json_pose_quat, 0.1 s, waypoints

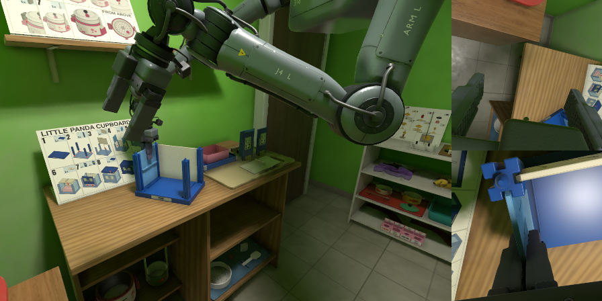R 553 -382 147, 0 0 -100, -89 46 0, 8. L 524 128 410, 49 -11 -86, 48 -80 37, 94. Base. Camera 424 587 500, -20 -92 -33, -98 21 2
{"right": {"position": [0.553, -0.382, 0.147], "rotation": [0.001, 0.518, -0.856, -0.001], "gripper": 0.008}, "left": {"position": [0.524, 0.128, 0.410], "rotation": [0.130, 0.920, 0.290, 0.228], "gripper": 0.094}, "base": [0.000, 0.000, 0.000]}

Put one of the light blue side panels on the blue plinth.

{"right": {"position": [0.555, -0.382, 0.143], "rotation": [0.002, 0.517, -0.856, 0.008], "gripper": 0.000}, "left": {"position": [0.524, 0.128, 0.409], "rotation": [0.129, 0.923, 0.286, 0.223]}, "base": [0.000, 0.000, 0.001]}
